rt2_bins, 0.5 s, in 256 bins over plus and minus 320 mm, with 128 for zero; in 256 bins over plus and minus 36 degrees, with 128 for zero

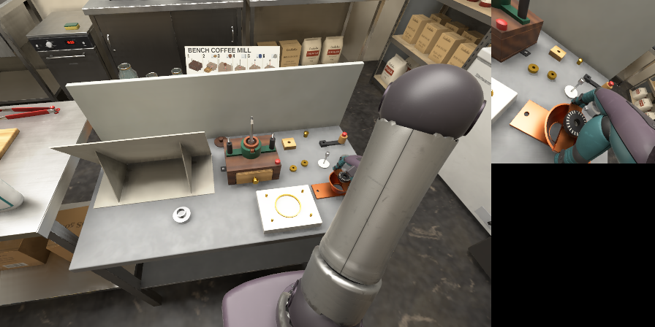R 440 -270 824, 3 7 -100, 100 -1 3, 88, tips 14 -4 124, 23 100 126, 6 98 126, -10 42 56, -22 42 51. Base. Head -9 50. Camera 18 140 1483, 63 -10 -77, -15 -99 0

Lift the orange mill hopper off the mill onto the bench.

0 128 129 139 128 128 128 0 128 118 127 129 132 127 128 134 128 128 127 129 128 127 129 128 128 128 128 128
